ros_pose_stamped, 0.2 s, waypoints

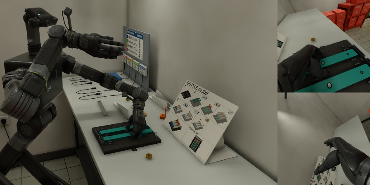R 470 -246 547, 83 54 -11, 54 -84 -8, 96, tips 15 -12 123, 21 106 124, 4 106 125, -13 107 122, -28 104 102. L 490 -35 35, -41 -23 -88, -51 86 1, 34, tips 15 -14 124, 15 -82 126, 6 -43 74, -10 -40 66, -22 -39 59. Base. Camera 688 -1245 721, -12 93 -35, 99 13 2
right_pose: {position: {x: 0.4704, y: -0.2458, z: 0.5465}, orientation: {x: -0.722, y: -0.182, z: -0.631, w: 0.217}}
right_gripper: {position: 0.0960}
right_thumb: {thumb_x: 0.0149, thumb_y: -0.0120, thumb_z: 0.1231}
right_index: {index_x: 0.0211, index_y: 0.1056, index_z: 0.1242}
right_middle: {middle_x: 0.0039, middle_y: 0.1063, middle_z: 0.1253}
right_ring: {ring_x: -0.0125, ring_y: 0.1067, ring_z: 0.1216}
right_little: {little_x: -0.0282, little_y: 0.1044, little_z: 0.1022}
left_pose: {position: {x: 0.4900, y: -0.0355, z: 0.0350}, orientation: {x: 0.259, y: -0.936, z: 0.058, w: 0.233}}
left_gripper: {position: 0.0337}
left_thumb: {thumb_x: 0.0151, thumb_y: -0.0142, thumb_z: 0.1242}
left_index: {index_x: 0.0149, index_y: -0.0824, index_z: 0.1256}
left_middle: {middle_x: 0.0061, middle_y: -0.0434, middle_z: 0.0738}
left_ring: {ring_x: -0.0098, ring_y: -0.0403, ring_z: 0.0660}
left_little: {little_x: -0.0216, little_y: -0.0388, little_z: 0.0591}
base: {forward: 0.0000, left: 0.0000, turn_left: 0.000}

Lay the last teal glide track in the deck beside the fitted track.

right_pose: {position: {x: 0.4704, y: -0.2454, z: 0.5466}, orientation: {x: -0.721, y: -0.183, z: -0.632, w: 0.216}}
left_pose: {position: {x: 0.4909, y: -0.0336, z: 0.0407}, orientation: {x: 0.260, y: -0.935, z: 0.053, w: 0.234}}
left_gripper: {position: 0.0339}
left_thumb: {thumb_x: 0.0157, thumb_y: -0.0141, thumb_z: 0.1239}
left_index: {index_x: 0.0144, index_y: -0.0842, index_z: 0.1256}
left_middle: {middle_x: 0.0061, middle_y: -0.0434, middle_z: 0.0740}
left_ring: {ring_x: -0.0099, ring_y: -0.0406, ring_z: 0.0658}
left_little: {little_x: -0.0208, little_y: -0.0394, little_z: 0.0594}
base: {forward: -0.0001, left: 0.0000, turn_left: 0.000}
